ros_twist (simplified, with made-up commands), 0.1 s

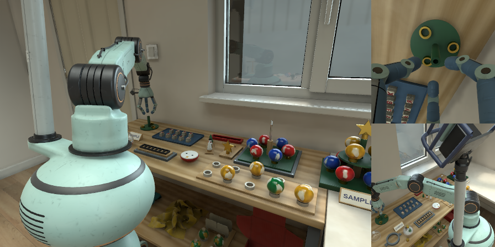R 551 382 106, -1 -1 -100, 97 -23 0, 39, tips 0 -27 146, 24 14 146, -24 14 147. Base. Camera -394 -516 450, 79 52 -32, 54 -84 -4

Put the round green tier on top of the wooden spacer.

twist: {linear: {x: 0.001, y: 0.002, z: -0.005}, angular: {x: 0.00, y: 0.00, z: 0.00}}
gripper: {position: 0.039}
thumb: {thumb_x: 0.000, thumb_y: 0.000, thumb_z: 0.000}
index: {index_x: 0.000, index_y: 0.000, index_z: 0.000}
middle: {middle_x: 0.000, middle_y: 0.000, middle_z: 0.000}
cmd_vel: {linear: {x: 0.000, y: 0.000}, angular: {z: 0.00}}
